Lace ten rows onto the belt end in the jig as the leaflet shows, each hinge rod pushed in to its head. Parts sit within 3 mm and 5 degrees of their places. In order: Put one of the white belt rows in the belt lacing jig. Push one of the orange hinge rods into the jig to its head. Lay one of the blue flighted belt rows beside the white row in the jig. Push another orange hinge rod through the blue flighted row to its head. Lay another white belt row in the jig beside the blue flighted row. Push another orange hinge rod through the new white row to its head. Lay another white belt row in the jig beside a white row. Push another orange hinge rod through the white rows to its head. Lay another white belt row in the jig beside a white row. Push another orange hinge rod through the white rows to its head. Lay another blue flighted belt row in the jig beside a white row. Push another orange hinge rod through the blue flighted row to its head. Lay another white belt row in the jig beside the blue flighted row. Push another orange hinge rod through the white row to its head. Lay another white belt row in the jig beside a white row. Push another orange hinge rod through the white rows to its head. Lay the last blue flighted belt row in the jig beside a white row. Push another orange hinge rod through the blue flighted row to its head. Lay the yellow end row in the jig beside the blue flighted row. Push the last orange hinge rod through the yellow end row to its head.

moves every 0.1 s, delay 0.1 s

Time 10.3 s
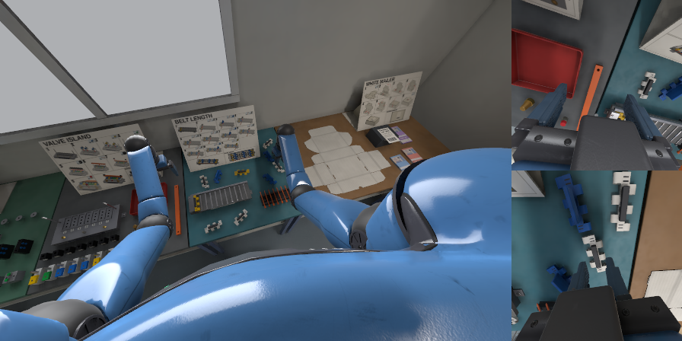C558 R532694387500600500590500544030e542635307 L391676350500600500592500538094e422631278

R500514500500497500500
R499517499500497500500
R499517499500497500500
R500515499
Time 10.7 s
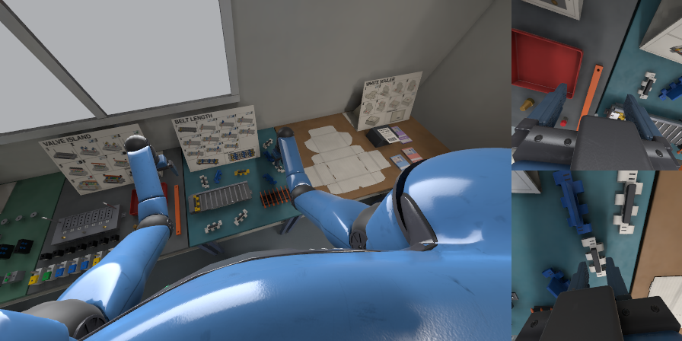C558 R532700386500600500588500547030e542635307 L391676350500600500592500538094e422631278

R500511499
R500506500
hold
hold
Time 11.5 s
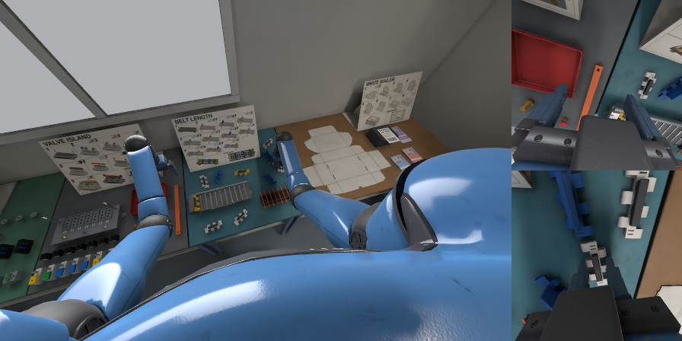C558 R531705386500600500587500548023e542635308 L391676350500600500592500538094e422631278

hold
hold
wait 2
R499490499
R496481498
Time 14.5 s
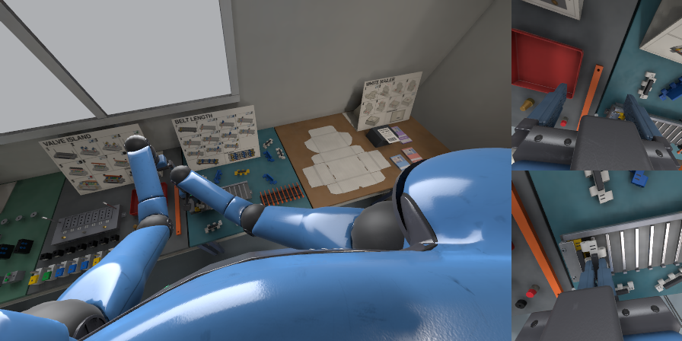C558 R430691328500600500596500529009e500630287 L391676350500600500592500538094e422631278

hold
hold
R499506500499501499500
R499511500
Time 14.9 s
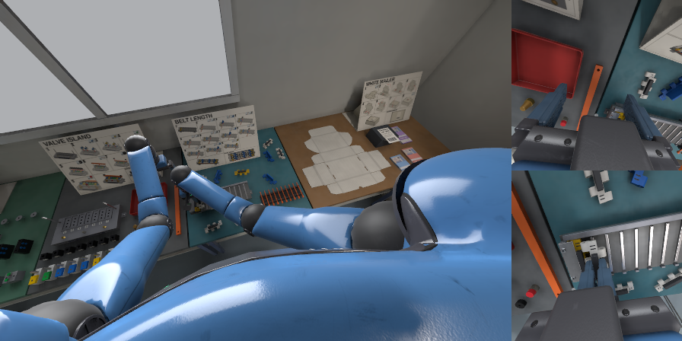C558 R430691328500600500596500528009e500630287 L391676350500600500592500538094e422631278

R499511500
R500510500
R500507500
R500503499500500500510
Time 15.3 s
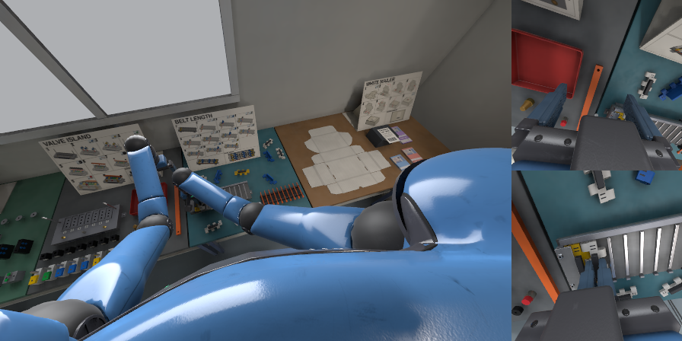C558 R430696328501600499596500528009e498629288 L391676350500600500592500538094e422631278

R500500499500500500506
hold
hold
hold
R500500500
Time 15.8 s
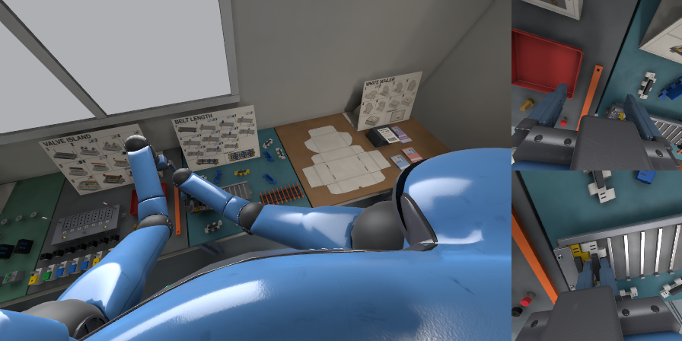C558 R430696328501600499596500528015e498629288 L391676350500600500592500538094e422631278

hold
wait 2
R502491500
R507484499
R521486498
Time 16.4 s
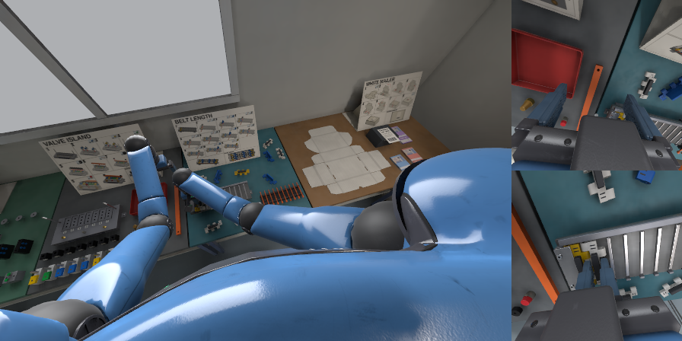C558 R431694328500600499596500528015e500630287 L391676350500600500592500538094e422631278

R538491497
R551495496
R558499496
R561502496
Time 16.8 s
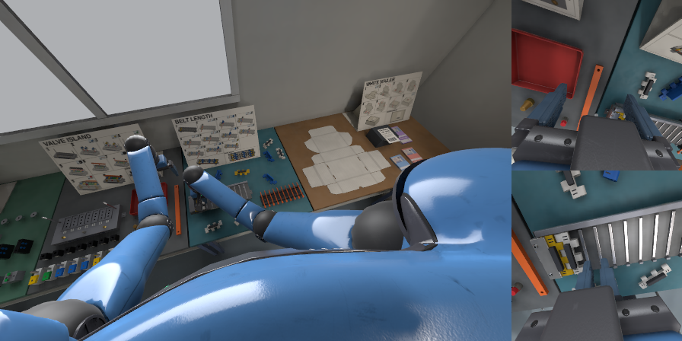C558 R445690327500600499596500528015e512638283 L391676350500600500592500538094e423631278

R561504496
R560505496
R560505495500499499500
R560505495
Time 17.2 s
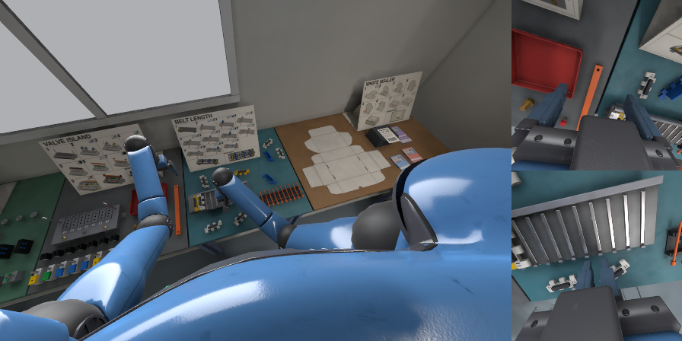C558 R475691325500600499596500528015e535647271 L391676350500600500592500538094e422631278

R560506496
R558506496
R553505496
R541504497501500500500
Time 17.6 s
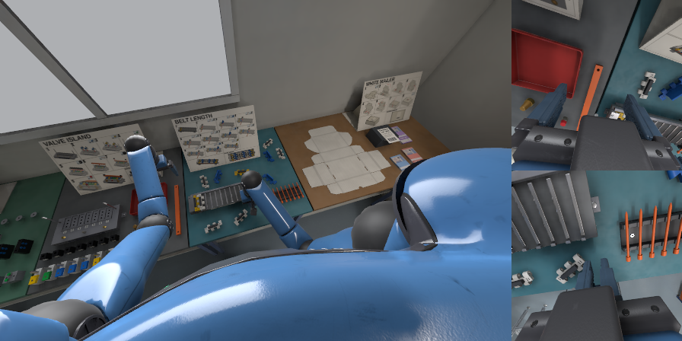C558 R500694324500600499596500529015e548649259 L391676350500600500592500538094e422631278

R527503498
R514501499500500499500
hold
hold
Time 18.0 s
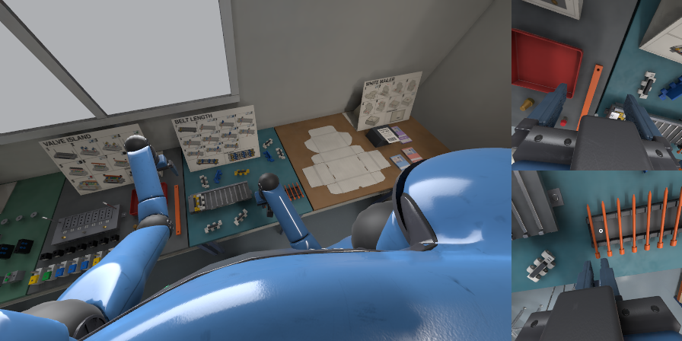C558 R510695323499600500596501529015e550649255 L391676350500600500592500538094e422631279

hold
R502510496
R503519492
R502520493
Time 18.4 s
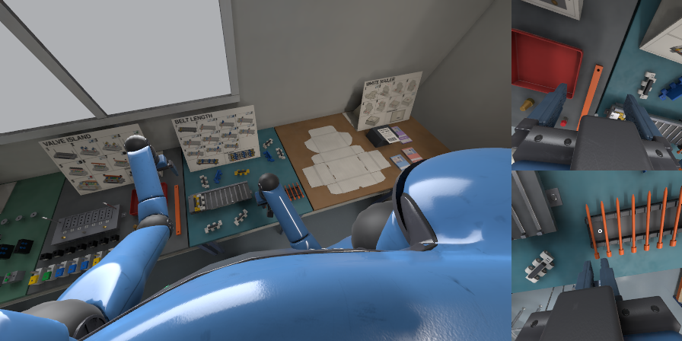C558 R511696322500600500596500529015e551649254 L391676350500600500592500538094e422631278

R501516497
R501510499
R500504500
hold
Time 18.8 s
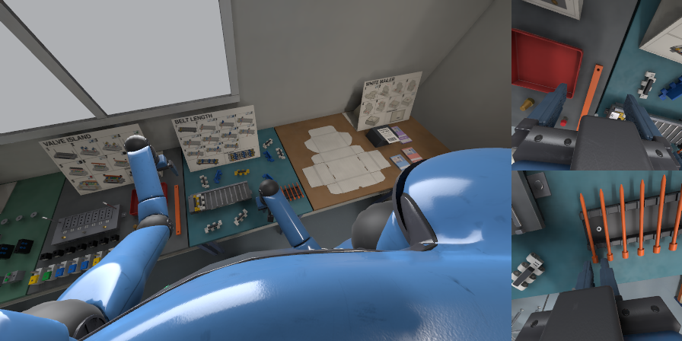C558 R511704321500600500596500529015e552649252 L391676350500600500592500538094e422631278

R500500500
R500500500500500500485
hold
hold
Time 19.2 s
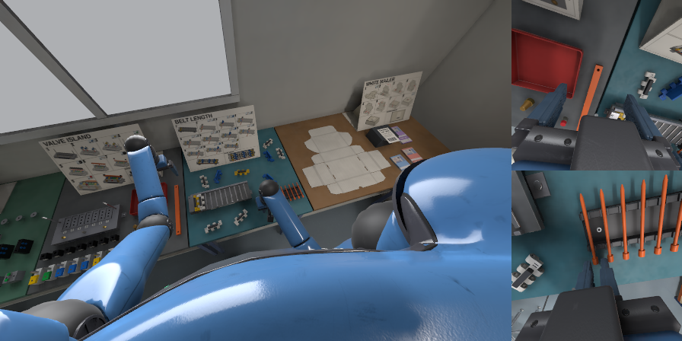C558 R511704321500600500596500529009e552649252 L391676350500600500592500538094e422631278

hold
hold
hold
R500491499
R497483497500501501500
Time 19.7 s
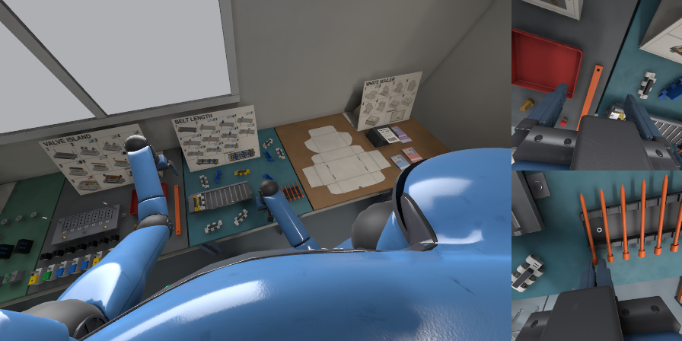C558 R511704321500600500596500529007e552649252 L391676350500600500592500538094e422631278

R485480491500500502500
R471480484499500503500
R459485478498500506500
R452492475497500508500
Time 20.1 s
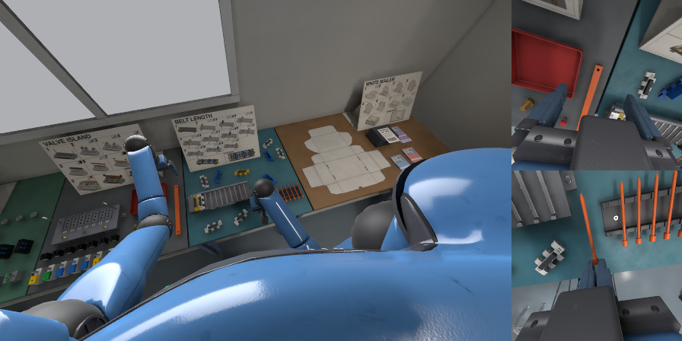C558 R500694314495600499596505528007e552649253 L391676350500600500592500538094e422631278

R448497474497500510500
R446500473497500511500
R446502473496500512500
R446504474496500512500
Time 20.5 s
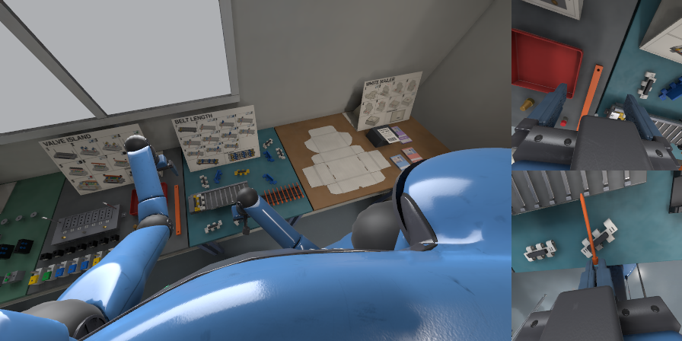C558 R479694304482598495594518528007e551649256 L391676350500600500592500538094e422631278

R446505476496500512500
R446505477497500511500
R445506479497500510500
R447507483497500509500
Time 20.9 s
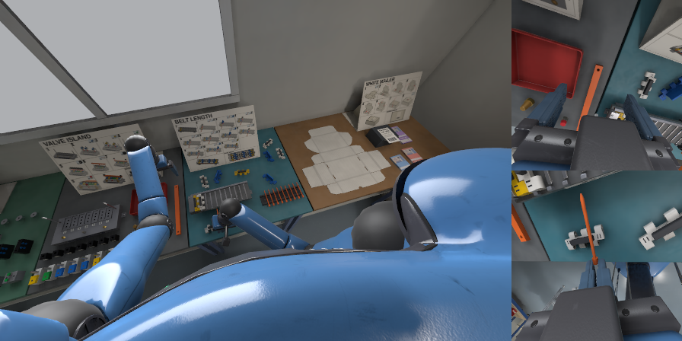C558 R456696293467594490590534527007e546649260 L391676350500600500592500538094e422631278

R455506492498500506500
R466504500499500504500
R480502506
R492501508
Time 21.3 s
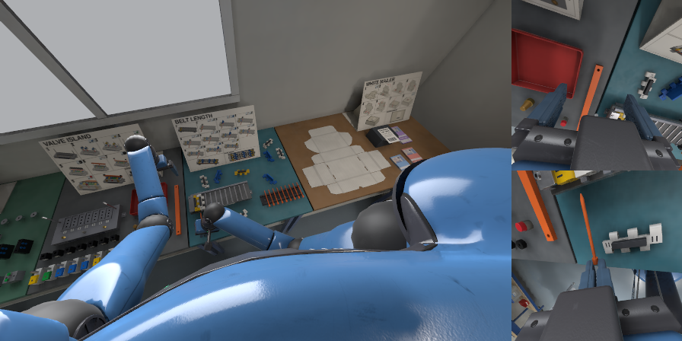C558 R438699290460591488587542526007e534648265 L391676350500600500592500538094e423631278

R498500509
R499500508
R498499505
hold
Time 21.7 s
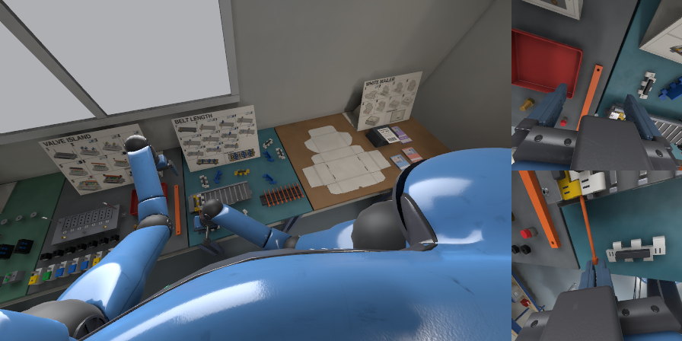C558 R436699293460591488587542526007e532647266 L391676350500600500592500538094e422631278

R500500500
hold
R500500501
R498500507
R496500514
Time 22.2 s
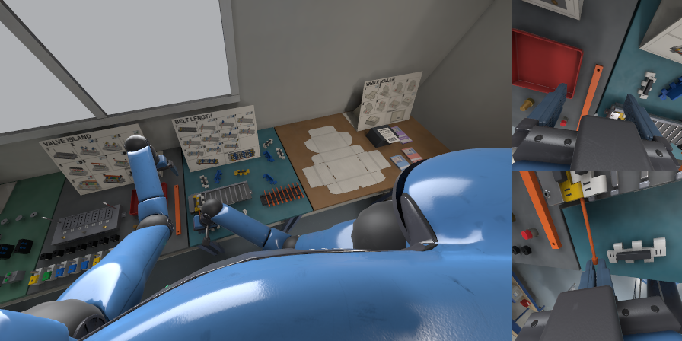C558 R436699294460591488587542526007e532647266 L391676350500600500592500538094e422631278

R495500521
R493499526
R493499527
R493499526
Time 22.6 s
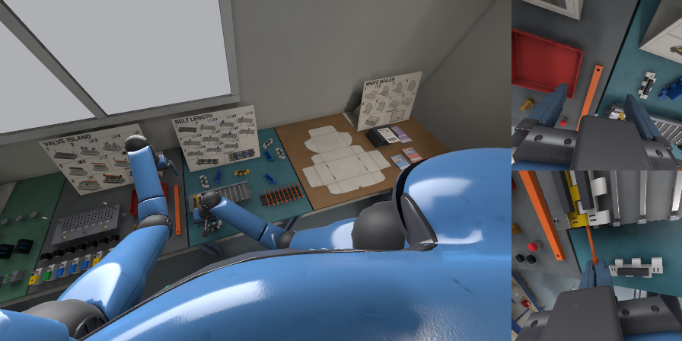C558 R434699302460591488587542526007e527646270 L391676350500600500592500538094e422631278

R494500521
R496500515
R498499508
R499500504500500500510
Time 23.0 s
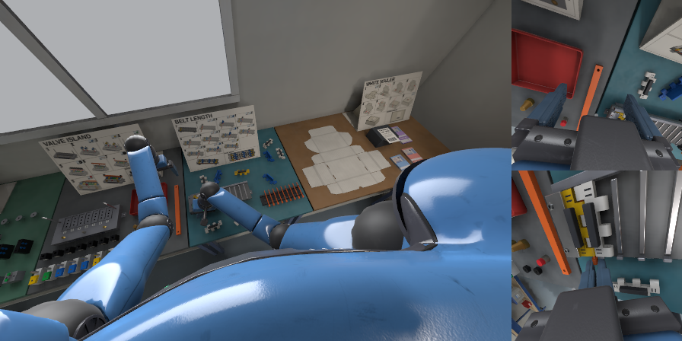C558 R431699312460591488587542526007e522644276 L391676350500600500592500538094e422631278

R500500501500500500507
hold
R500500500
hold
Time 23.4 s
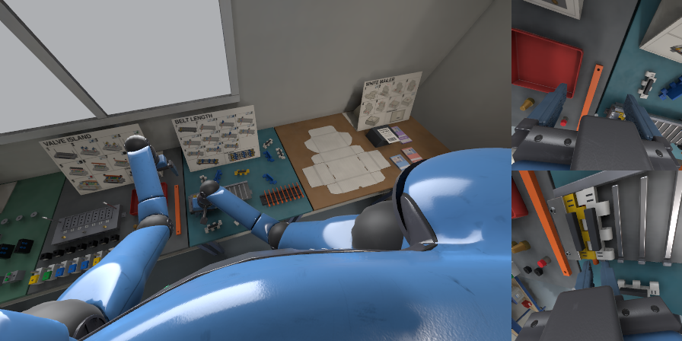C558 R431699313460591487587542526014e522643276 L391676350500600500592500538094e422631279

hold
hold
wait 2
R505492497501500500516
R512485496
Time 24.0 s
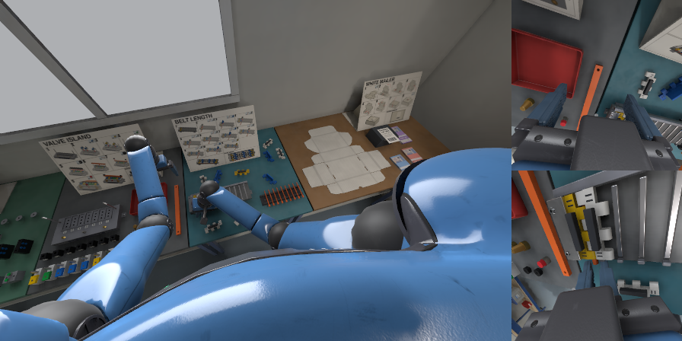C558 R431699312460591488587542526014e522643276 L391676350500600500592500538094e422631278

R523482506501500499500
R534482520502499498500
R540486533504498498500
R543492541505498497500
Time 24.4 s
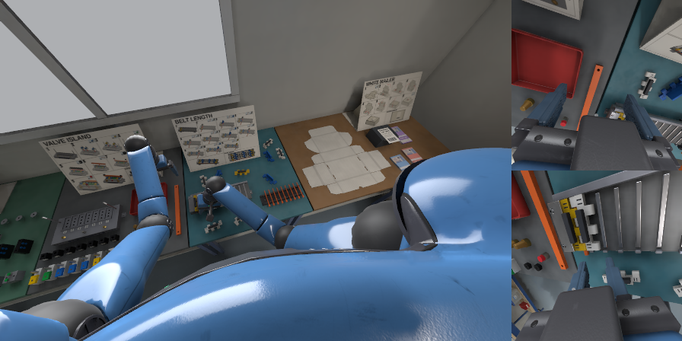C558 R443691318461592490587540528030e529646275 L391676350500600500592500538094e422631279

R544496546505499496500
R543499547506498495500
R543500548507498494500
R543501549508498494500
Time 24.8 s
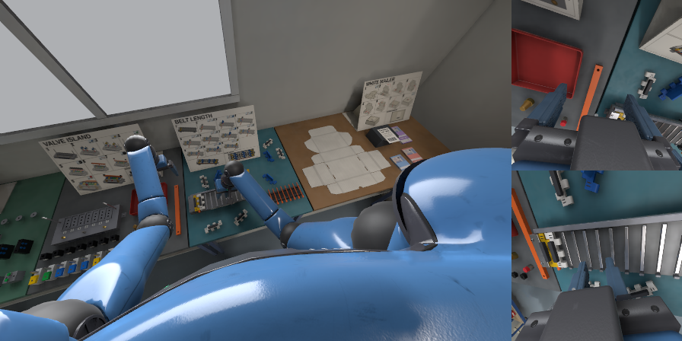C558 R459689335466594496588534533030e532646277 L391676350500600500592500538094e422631278

R542502549508497494500
R542503549508497494500
R542503550508498494500
R542504550507498493500
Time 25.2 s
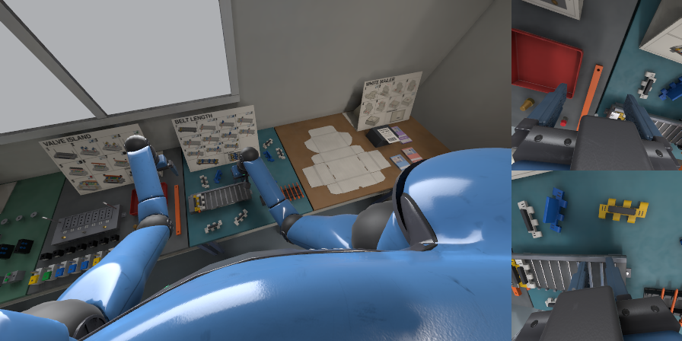C558 R478690357473596506589522540030e533644285 L391676350500600500592500538094e422631278

R541504550507497494500
R541504550507498494500
R541504550507498494500
R541504550506498495500
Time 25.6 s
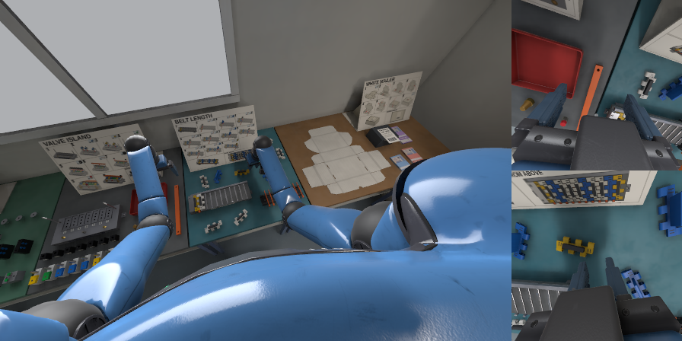C558 R498692381482597516589509545030e535639298 L391676350500600500592500538094e422631278

R539504548505499496500
R536503544504499497500
R528501533503499498500
R519500522
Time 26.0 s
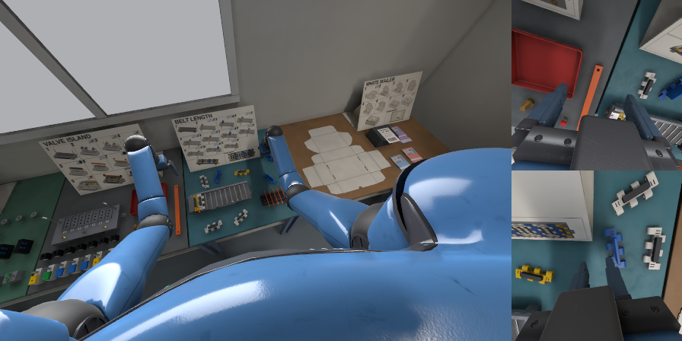C558 R513694400487597521588502547030e537633309 L391676350500600500592500538094e422631278

R509500511501500499500
R503499503
hold
hold
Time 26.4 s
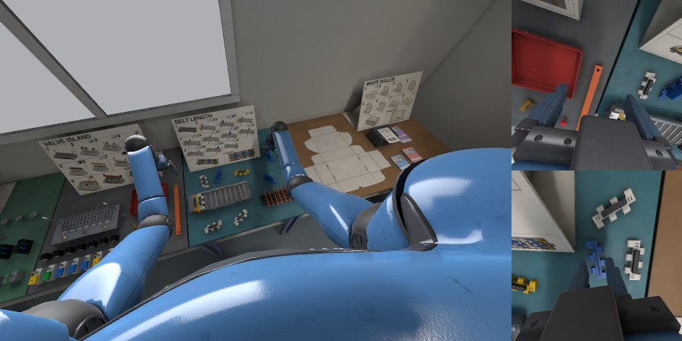C558 R518694406488597523588500547030e538630314 L391676350500600500592500538094e422631278

R499506499
R498511498
R499513499
R500514500
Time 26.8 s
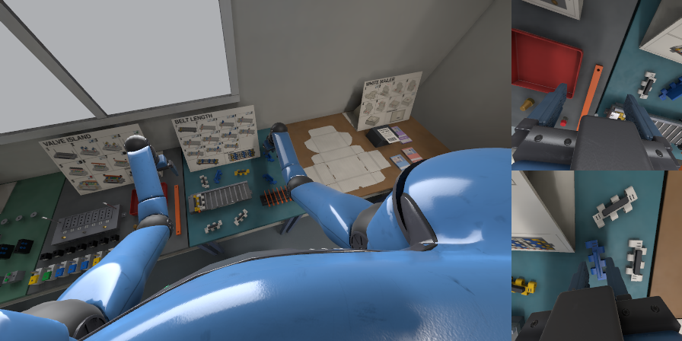C558 R517697405488597523588500547030e538630314 L391676350500600500592500538094e422631278

R500513500
R500511499
hold
R500501499
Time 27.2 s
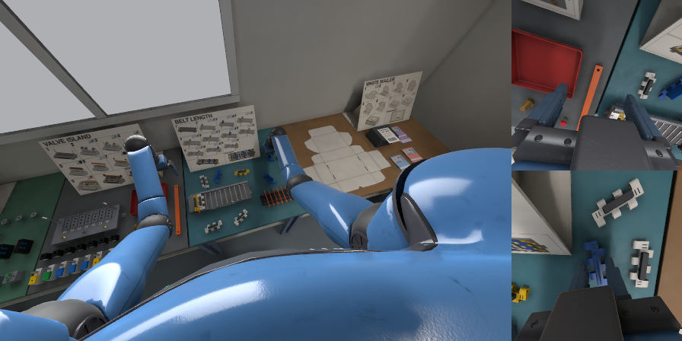C558 R517702405488597523588500547030e538629315 L391676350500600500592500538094e422631278

R500500500500500500470
hold
hold
hold
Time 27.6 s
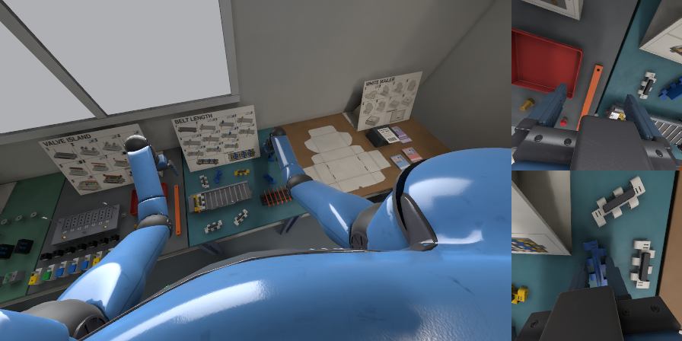C558 R517702405488597523588500547027e538629315 L391676350500600500592500538094e422631278

hold
hold
hold
hold
R501491497
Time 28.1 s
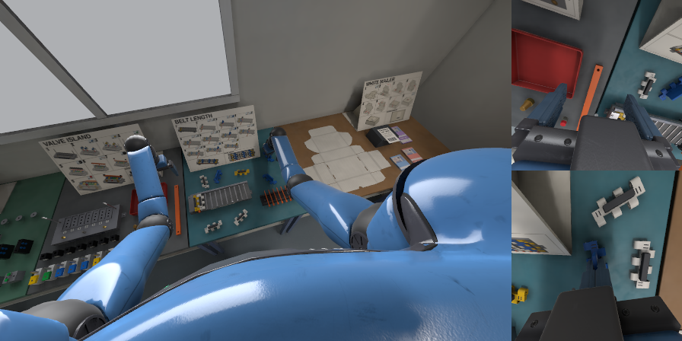C558 R517702405488597523588500547005e538629315 L391676350500600500592500538094e422631278

R500481492
R497472481
R491466471500501500500
R481467463500502500500
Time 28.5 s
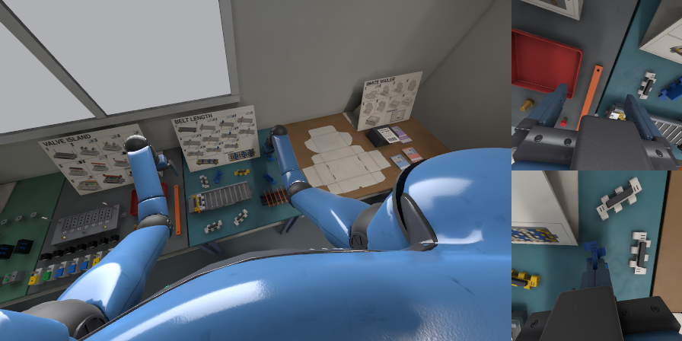C558 R516691397488596524589500547005e538636305 L391676350500600500592500538094e422631278

R472472459499503500500
R465479459499503500500
R460485460499503500500
R457490461499503500500
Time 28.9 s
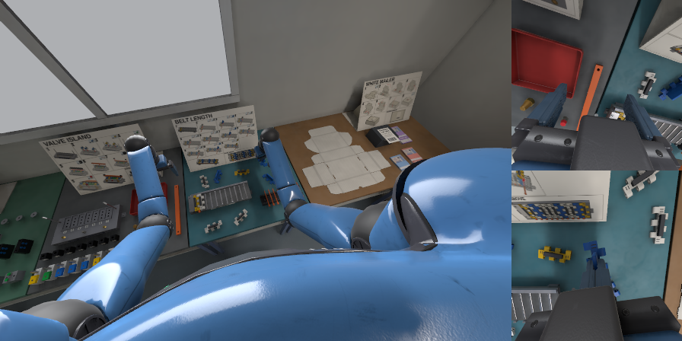C558 R504682382489596524590500543005e536641295 L391676350500600500592500538094e422631279

R455493462500503500500
R454496462500504500500
R454498463499504500500
R454500464499504500500
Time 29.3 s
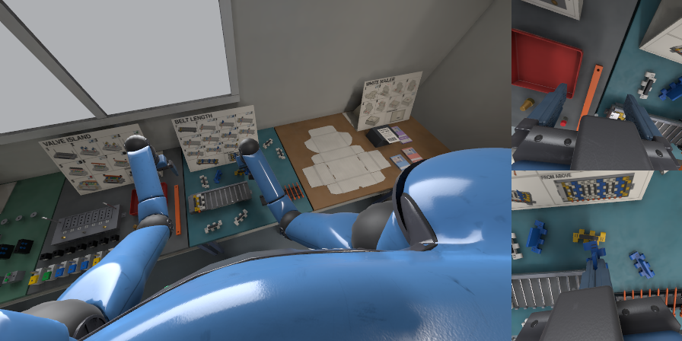C558 R484679365491597524593499538005e531643286 L391676350500600500592500538094e422631278

R453502465500503501500
R453505466500503501500
R453506467500503500500
R453507467500503500500
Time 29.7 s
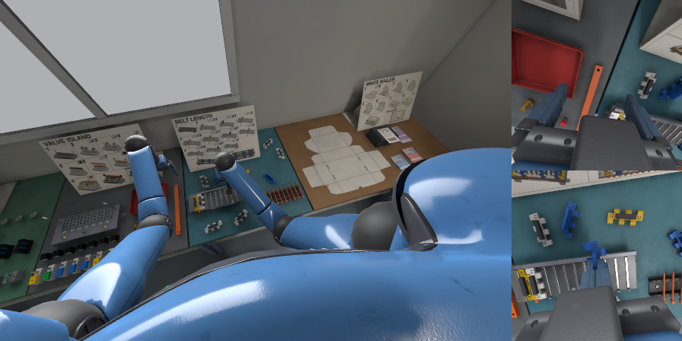C558 R461681347493597525595499532005e523643281 L391676350500600500592500538094e422631278

R453508467500503501500
R456510469
R460511472499501501500
R470511478499501500500
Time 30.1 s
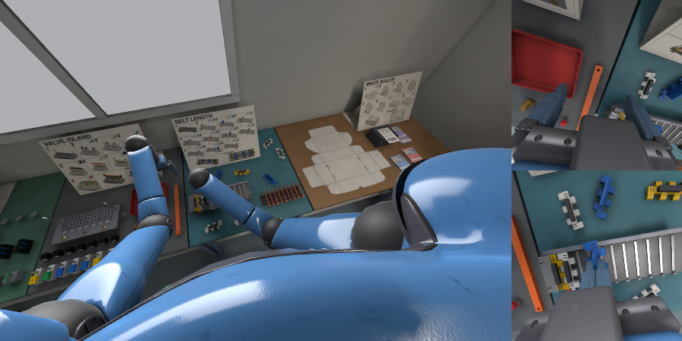C558 R441685334493597525596500529005e514640279 L391676350500600500592500538094e422631278

R481508486
R492504493
R499501498500500501500
hold
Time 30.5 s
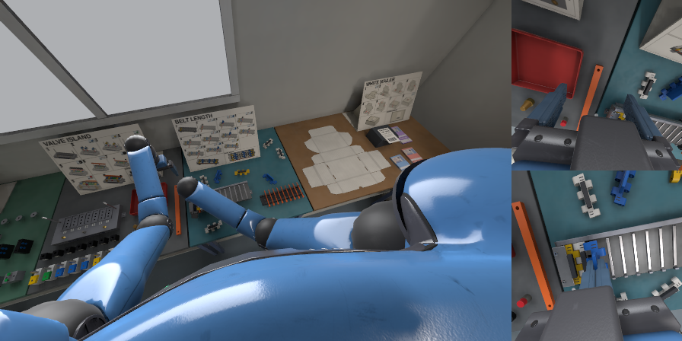C558 R436688329493597525596500528005e511639278 L391676350500600500592500538094e423631278

hold
hold
hold
R500506500
R500511500
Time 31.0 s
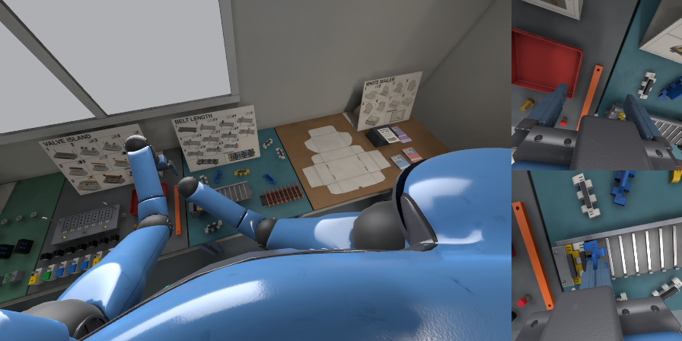C558 R436688330493597525596500528005e511639278 L391676350500600500592500538094e422631278

R501512500
R500510500
R500507500
R500503500500500500510
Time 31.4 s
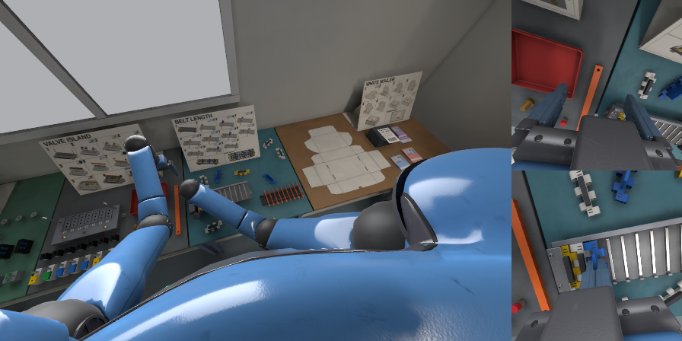C558 R436693330493597525596500528005e511639278 L391676350500600500592500538094e422631278

R500501499500500500508
hold
hold
hold
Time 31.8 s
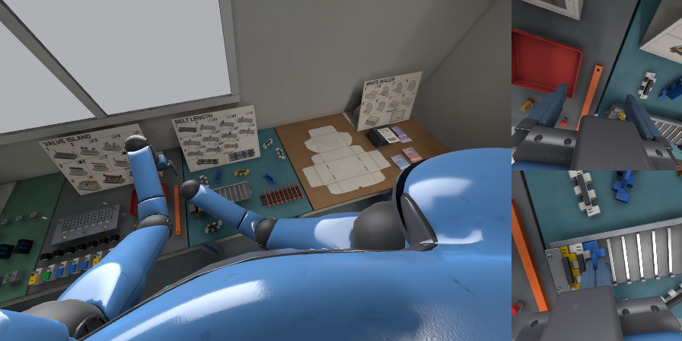C558 R436694330493597525596500528012e511639278 L391676350500600500592500538094e422631278

hold
hold
hold
R501492500
R501483500 L501500500500500500460
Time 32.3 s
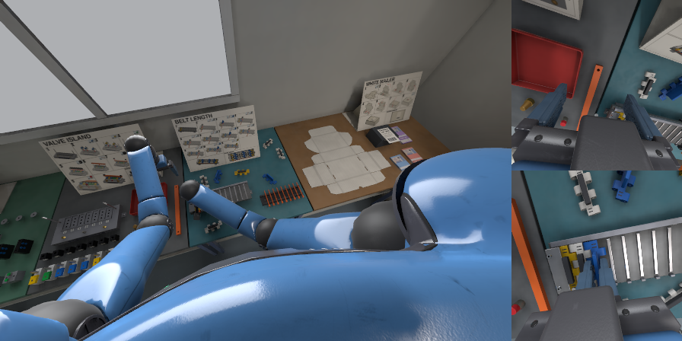C558 R436693330493597525596500528013e511639278 L391676350500600500592500538094e422631278

R506478500499500500500 L508503502500500500460
R514478499 L516507504500500500460
R529486498498500499500 L528512508
R544494497497500499500 L539516511500500500460
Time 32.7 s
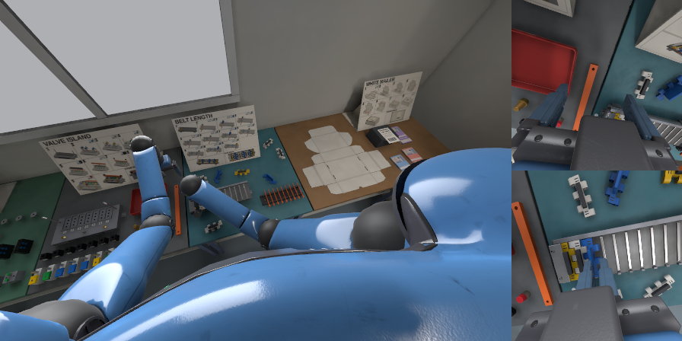C558 R443684329493597523596500528013e516641277 L398679352500600500592500538077e426632279

R553501496496500499500 L546520513500500500460
R556505495495500498500 L549521514501500500468
R557508495494500498500 L546522512
R556510495493500498500 L540522511
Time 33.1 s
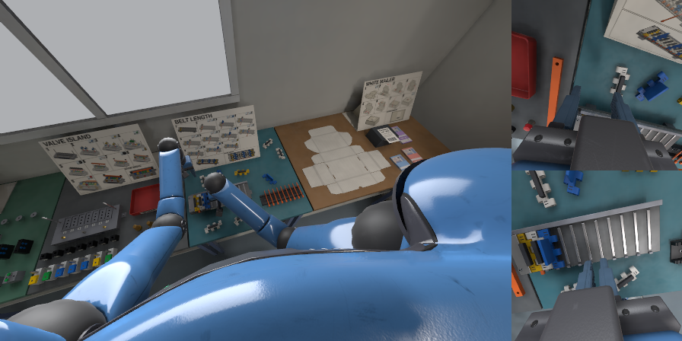C558 R463685328494598517596500529013e527646273 L416687358500600500592500538044e432633280

R555511495493500497500 L528518508
R555511495494500497500 L517513505
R555511495494500498500 L508507503
R555511495495500498500
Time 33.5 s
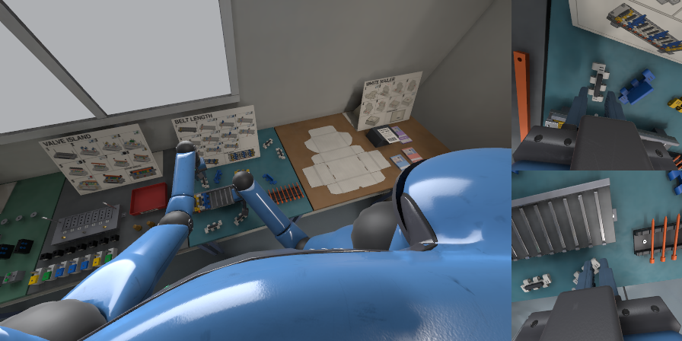C558 R489690326497600507596501529013e542649265 L427695361500600500592500538031e437632281

R552511495496500498500
R547510495497500498500
R536507497498500498500
R523505499
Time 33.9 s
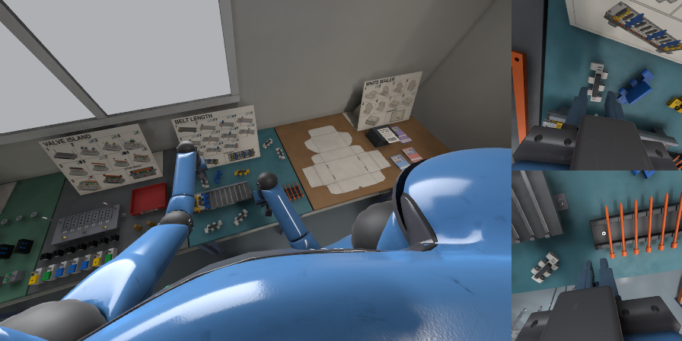C558 R512694324499600501596501529013e550649254 L427695361500600500592500538031e437632282

R511502500
hold
R500500500
hold
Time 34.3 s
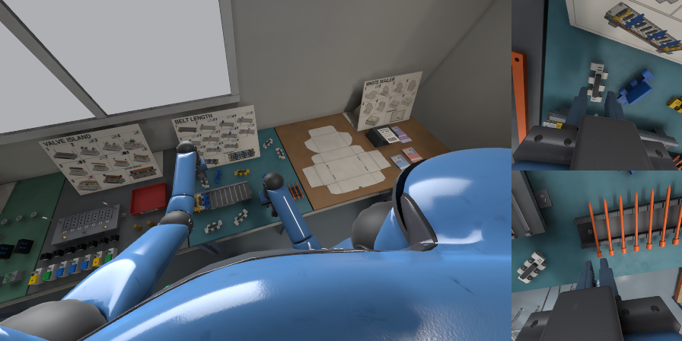C558 R515695324500600501596500529013e551649253 L427695361500600500592500538031e437632282

R501501499 L500500499
R504509497499501500500 L500506499
R506517495 L500512500500499500500
R505519496500500500500 L500516500
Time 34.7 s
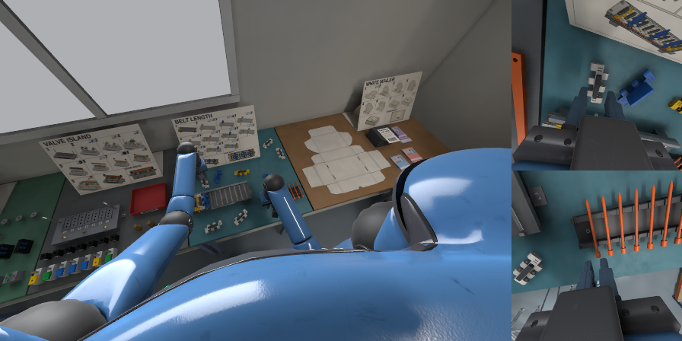C558 R516698323500600500596500528013e551649252 L427697361500600500592500538031e437632282

R503516498 L500517500
R501509499 L500515500
R500503500 L500512500
hold
